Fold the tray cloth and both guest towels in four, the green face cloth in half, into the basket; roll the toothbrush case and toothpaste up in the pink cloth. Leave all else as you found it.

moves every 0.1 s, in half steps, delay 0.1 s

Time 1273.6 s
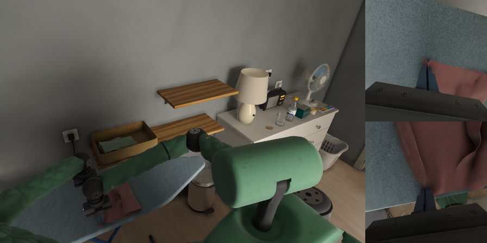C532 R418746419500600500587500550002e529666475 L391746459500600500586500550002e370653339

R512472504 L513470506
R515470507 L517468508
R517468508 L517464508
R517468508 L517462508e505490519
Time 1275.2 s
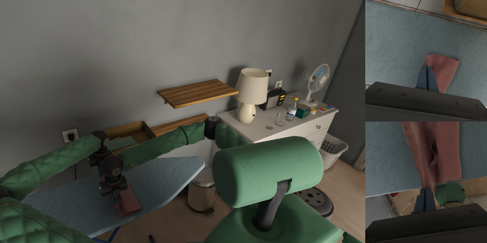C532 R434724428492600495586509550002e549657487 L409722469492600495586509550002e375640353

R532484515497500508500 L535484517497500508500
R530488516495500506500 L535488517497500508500
R532492515495500506500 L535490517497500508500
R532494515497500508500 L535492517497500508500e526498551
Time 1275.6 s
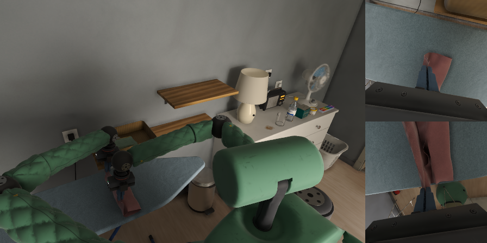C532 R441722432487599493586515549002e559657491 L415719473487599492585515550002e378639360

R532496515495500509500 L536494519495500509500e529494554
R533498516494500508500 L535496517495500509500
R533502516494500508500 L535502517495500509500
R532506515495500509500 L535506517495500509500
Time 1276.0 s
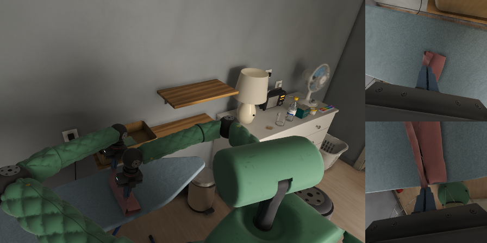C532 R448722436481597489584522549002e572660495 L423719478480597489584523549002e384636371

R530508514495500509500 L533510516494500508500
R529510515495500509500 L533510516494500508500
R527512514495500509500 L530512516497500508500
R527512514497500508500e540520504 L529514515497500508500e532510546
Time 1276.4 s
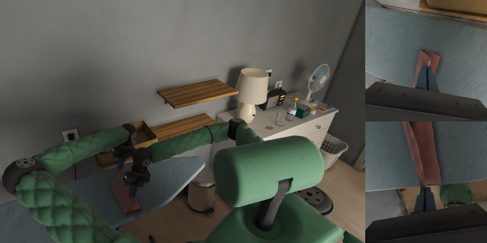C532 R453724439475596486583529548002e581664497 L429722481475596485583529548002e389637378

R524516512497500508500e537520504 L528518512497500508500e533512549
R522518507495498506500 L524520512497500508500e534514547
R521522509495500506500 L523522510497500508500e530522542
R520520511497500508500 L523522510497500508500e532524543
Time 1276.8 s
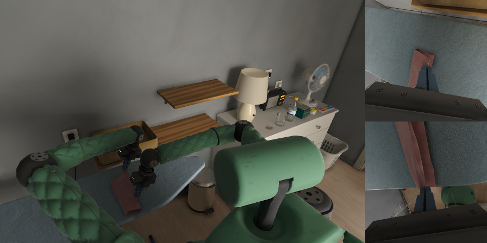C532 R458728441470594483581534547002e590667498 L434726485470594482581534548002e394637385

R518520509498500506500 L521524509495500506500
R516520505496500505500 L518522509496500505500
R515520504498500503500 L515522507499500504500
R510520503499500504500 L513520503499500504500
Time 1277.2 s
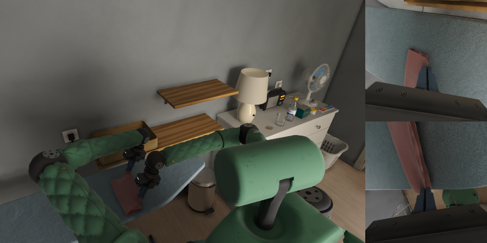C532 R462733444466592480580539546002e597672498 L438732487467592480579539547002e399640392

R507520501499500504500 L512520502
R509520502 L509522502499500502500
R508518503499500502500 L506522502499500502500
R506518502 L506520502500500503500
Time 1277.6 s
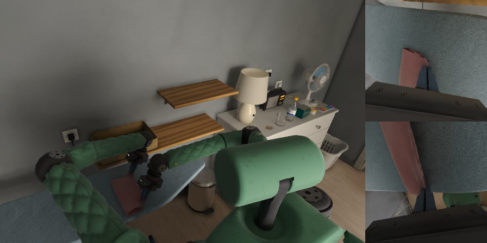C532 R464739445464591480579541546002e601676497 L441738488465591479579541546002e402644395

R503516500499500502500 L504518501
R501514498 L504516498499502502500
R500514497 L502516497e516518518
R500514497 L500516497500500500500e513514513
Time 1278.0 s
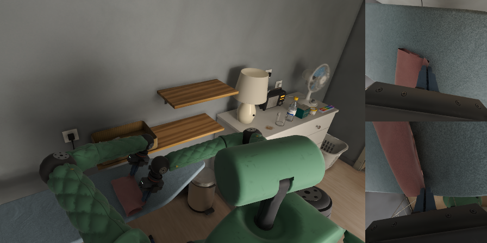C532 R464742445464591479579542546002e602678497 L442742489463591478578542545002e403646396

R500512497e494512498 L498512499e510518510
R501512496e494506498 L500510497
R500504497e494502498 L500504497
Re497512498 L500504497
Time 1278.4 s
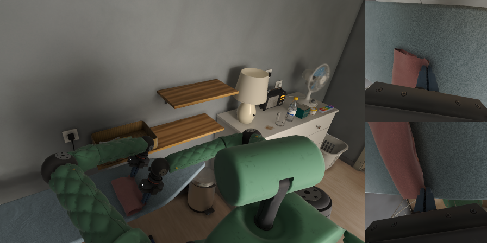C532 R464745445464591479579542546002e602679496 L442745489464591478578542546002e404647397

R500498497
L500498497
hold
hold
hold
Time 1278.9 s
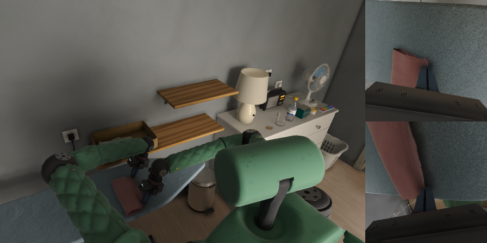C532 R464746445464591479579542546002e602680496 L441746489464591478578542546002e404647397

hold
R498498496 L498496496
hold
L497498498
R500498497
hold
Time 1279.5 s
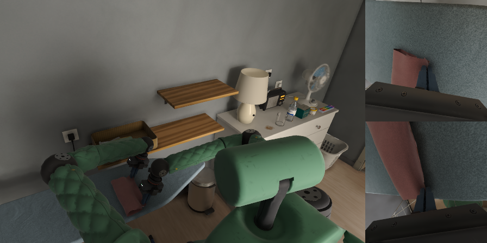C532 R464746445464591479579542546002e602680496 L441746488464591478578542546002e403647397

hold
L504496498
R501498498 L507496501
L509496502
R503498500 L507496501
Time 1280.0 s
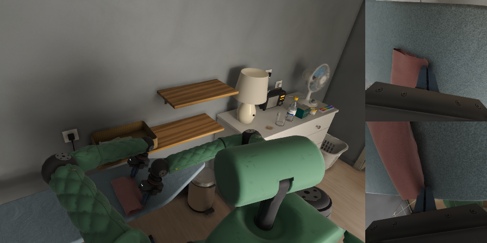C532 R464746445464591479579542546002e602680496 L442746489464591479578542546002e404647397

L507496501
R501496498500500500510 L507496501502500501510
L504494501
hold
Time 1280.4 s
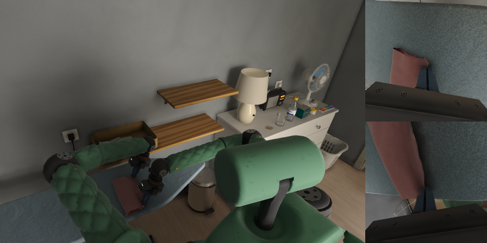C532 R464746445464591479579542546010e602680496 L443746489463591479578542546002e405648398

R500496497
R500496497500500500512 L500496497500500500512
R500494497
R500494497500500500504 L500492497500500500504
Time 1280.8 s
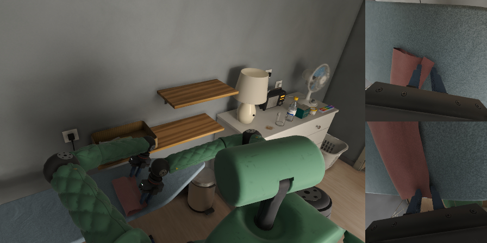C532 R464745445464591479579542545024e602680496 L443745490463591479578542546024e405647398

R501492498 L501490498
R503492500 L504490498
hold
R501496498 L501496498
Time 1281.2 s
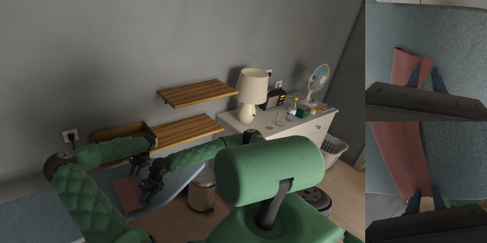C532 R464744446464591479579542545028e603679496 L444744490463591479578542546028e405647398

hold
hold
R501494496 L501496498
R502490497502498501500 L503492500
R507484501 L506484502
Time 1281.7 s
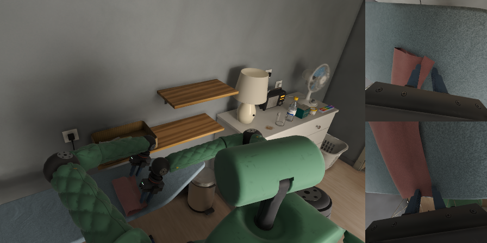C532 R464744446464591479579542545028e603679496 L444744490463591479578542546028e405647399

R512478504 L512478504
R515474507 L516474505
R517472508500500500503 L516472505500500497505
R521472509 L510472503501500496500
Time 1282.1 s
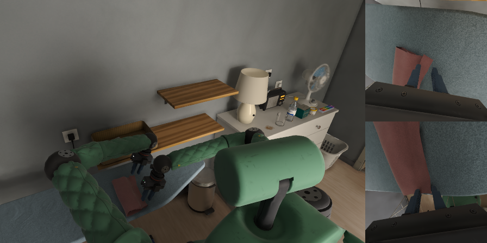C532 R467739447463591479578542546028e607677497 L446739491463591479578542546028e406645400

R527472511500500500505e526482503 L504472498504500495512
R534472515 L498472493505500494500
R540472517 L495472491505500491508e489498488
R543472519 L492472488507500488500e484498485
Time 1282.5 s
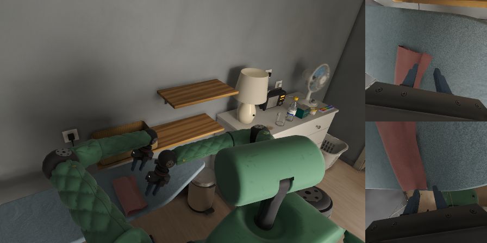C532 R473735450463590479578543546033e613673497 L447735492467592481580539547040e404643398

R542474521500500500503 L490472487507500488508
R543478524 L489478481507500488500
R546480529 L488484473507500488509
R549484531 L486490466507500488500
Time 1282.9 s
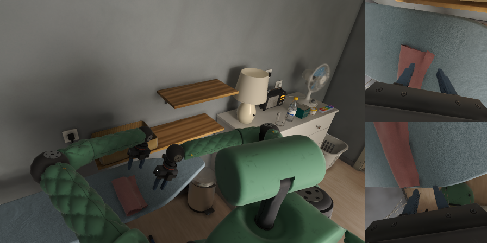C532 R482730455463590479578543546036e624670497 L445730489475596485583529548056e398641391

R548486533498500499503 L486492463507500488509
R549488534 L483492461507500488500
R550488537 L484494459507500488508
R543490539 L486498456507500488500
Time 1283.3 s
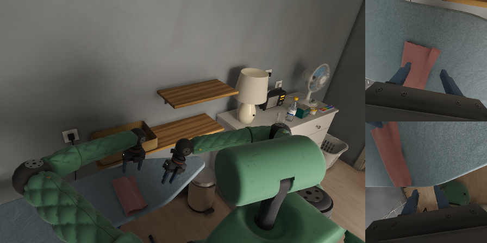C532 R493727463463590478578543546039e637668495 L442728482483598491585519549074e390642380

R534490545e529492492 L491498454507500488505
R523492551e519490495 L493502448504500488500e476512456
R515492555 L498506445503500490505
R511492560 L500506442506500489500
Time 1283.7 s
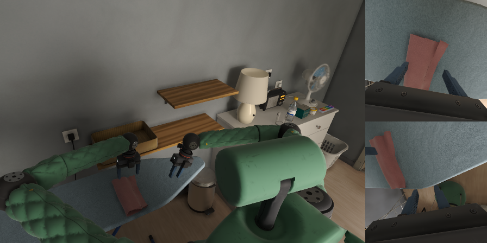C532 R501725473463590478578543546039e647665492 L440728472492600496586509550087e382644368

R507492559 L500506442506500489500
R502494552 L499506450503500492500
R499496550 L500508459502500494500
R493496548 L504510470
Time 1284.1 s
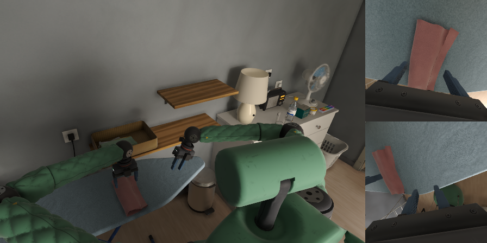C532 R502724486463590478578543546039e649665492 L440730461499600499587501550092e376646356

R488496541 L504510475500500500503
R486498537 L503510480
R487498533 L504508483
R493496522 L503506487
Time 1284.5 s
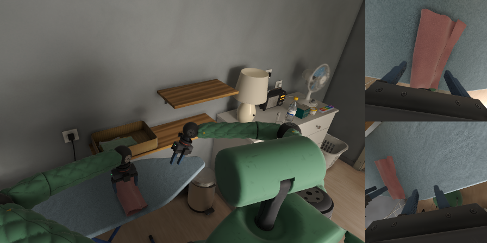C532 R500724496463590478578543546039e646665492 L441733456500600500587500550095e374648352

R495496509
R499496502 L501498496
hold
hold
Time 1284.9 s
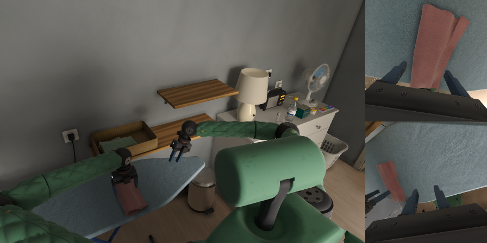C532 R499724500463590478578543546039e644665493 L441734454500600500587500550095e374649351

hold
L500498497
hold
L500502497501500498495e506504512
Re486498504 L500506497
L498508496
L497508498
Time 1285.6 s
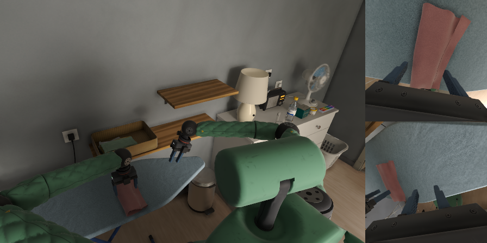C532 R499724499463590478578543546039e644665493 L441735454500600500587500550090e374648351

L497508498500498500496
L498508496
L498508496
L498508496
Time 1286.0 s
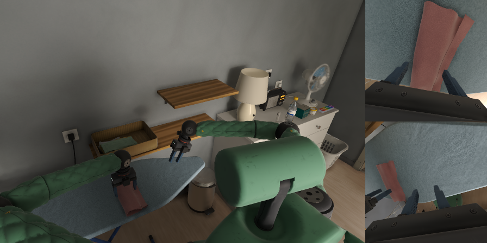C532 R499724500463590478578543546039e644664493 L440737454501600500586500551086e374650350

L500508497
L500508497
L500508497
L500510497
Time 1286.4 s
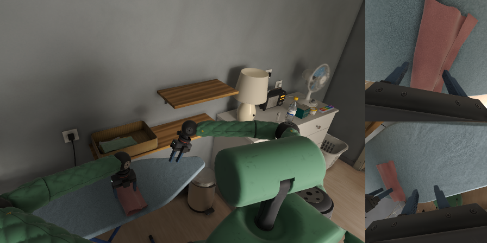C532 R499724500463590478578543546039e644664493 L440740454501600500586500551086e374651350

L500510497
L500508497
L500508497
L500510497
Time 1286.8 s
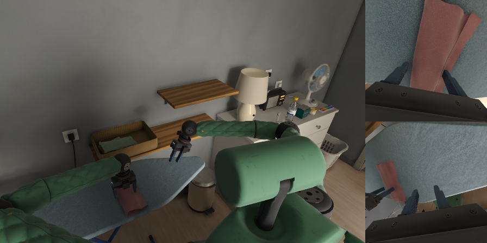C532 R499724500463590478578543546039e644664493 L440742454501600500586500551086e374652351

L500510497
L501508498
L501508498
L500508497
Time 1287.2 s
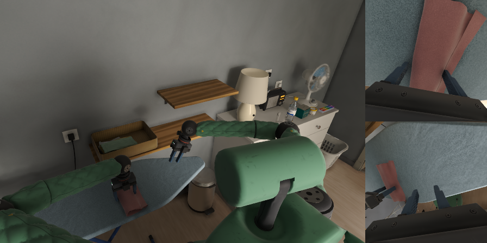C532 R499724500463590478578543546039e644664493 L440745454501600500586500551086e374654351

L500508497
L501506498
hold
hold
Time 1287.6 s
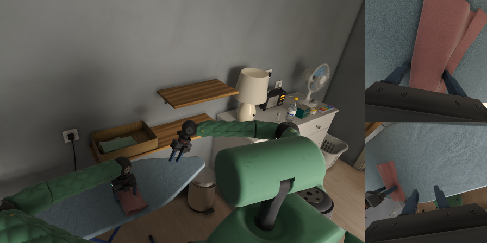C532 R499724500463590478578543546039e644664493 L440747454501600500586500551086e374655351

L502498497502500501497
L502498497502502501500
L504498498
L503496500
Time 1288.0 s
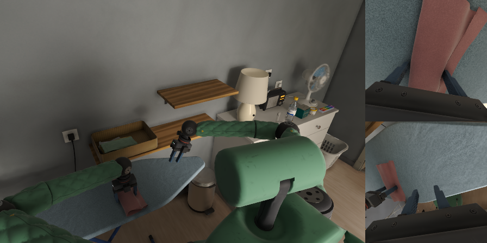C532 R499724500463590478578543546039e644664493 L440747454500600500586500550086e374655351

L503496500500500500497
hold
L500498497500500500497
L500498497
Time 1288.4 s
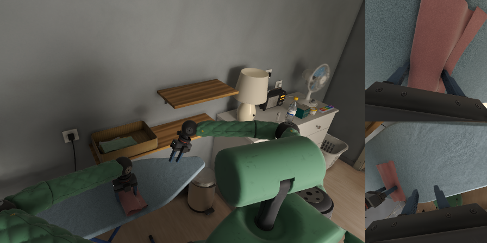C532 R499724500463590478578543546039e644664493 L441747454500600500587500550077e374655352

L500498497500500500497
hold
L501498498500500500497
hold
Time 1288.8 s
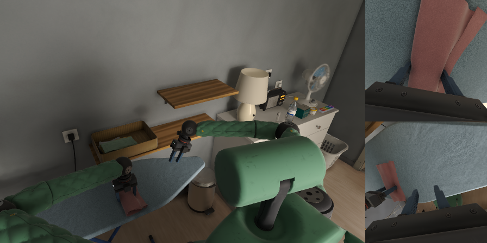C532 R499724499463590478578543546039e644664493 L441747454500600500587500550074e374655352

L500498497500500500497
Le504500511
L500498497500500500497
hold
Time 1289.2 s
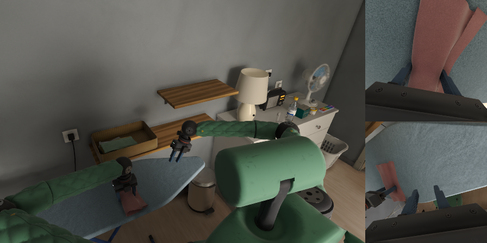C532 R499724500463590478578543546039e644665493 L441747454500600500586500550069e375654352

L501498498502500501497
hold
L500498497500500500497
hold
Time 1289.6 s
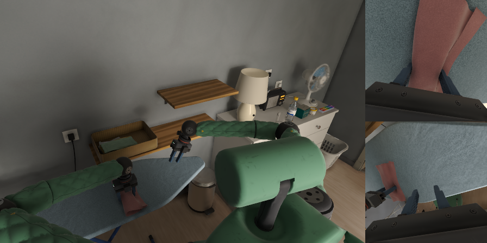C532 R499724500463590478578543546039e644665493 L441747454500600501586500550062e375654352

L500498497500500500497
hold
L500498497500500500497
hold
L501500498500500500497
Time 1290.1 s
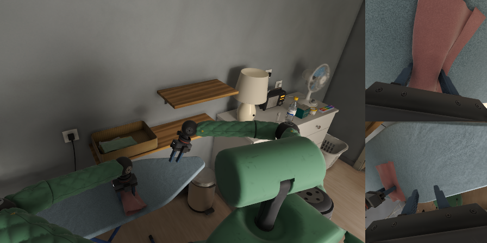C532 R499724500463590478578543546039e644665493 L441747454500600500586500550061e375654352

hold
L500498497501500498500
hold
hold
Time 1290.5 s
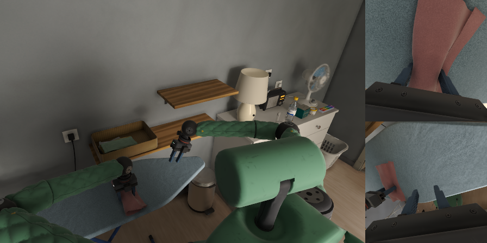C532 R499724500463590478578543546039e644665493 L441747454500600500586500550061e375654352

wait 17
L500496497
L500492497
L500490497
L500488497501500498497
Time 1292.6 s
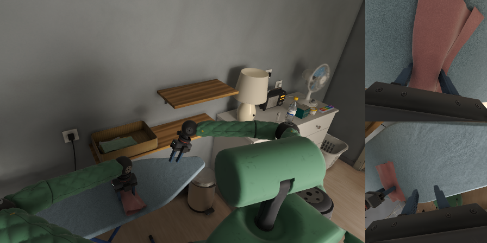C532 R499724500463590478578543546039e644665493 L441746454500600500586500550061e374654352

L500486497
L497484498500500500497
L497482498500500500497
L497480495
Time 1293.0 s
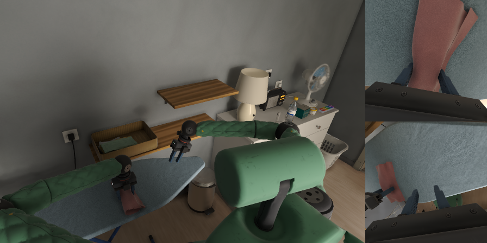C532 R499724500463590478578543546039e644665493 L440743454500600501586500550059e374653351

L493478492500500500497
L491476493500500500497
L491476493500500500497
L494484495500500500497
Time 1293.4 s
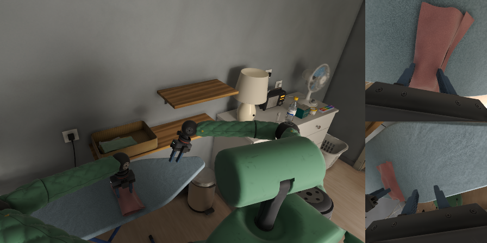C532 R499724499463590478578543546039e644665493 L439739452500600501586499550053e373651348

L498492496500500500497
L500496497500500500497
L501498498500500500497
L501498498500500500497
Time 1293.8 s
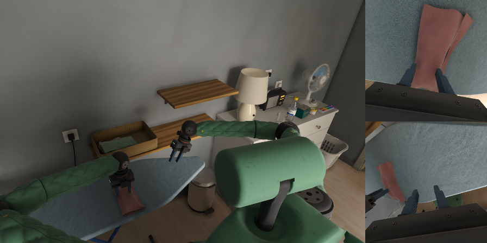C532 R499724500463590478578543546039e644665493 L438738452500600500587500550047e373650348

L501498498500500500497
L500496497500500500497
L500496497500500500497
L500498497500500500497
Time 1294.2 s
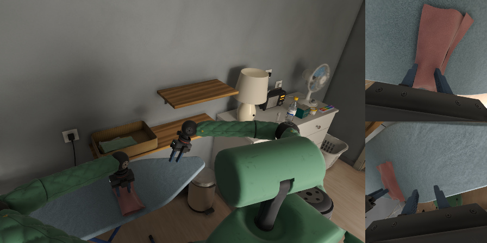C532 R499724499463590478578543546039e644665493 L438738452500600500587500550041e373650348

L501498498500500500497
L501498498500500500497
L501498498502500501497
L500498497502500501497
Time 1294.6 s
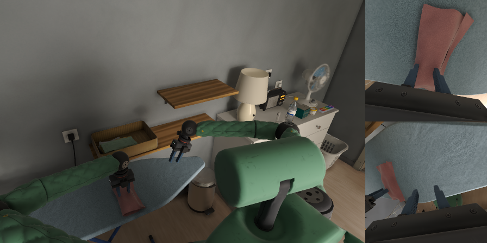C532 R499724500463590478578543546039e644665493 L438738452500600500587500550035e373651348

L500496497500500500497
L500496497500500500497
L501498498500500500497
L501498498500500500497
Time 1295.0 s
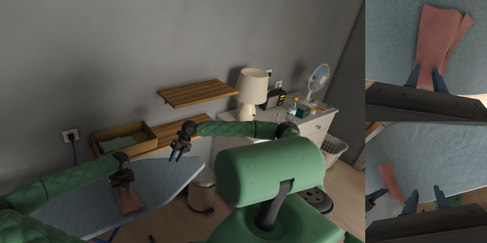C532 R499724499463590478578543546039e644665493 L438738452500600501587500550029e373650348

L500498497501500498497
L500496497501500498497
L500496497500500500497
L501496498500500500497
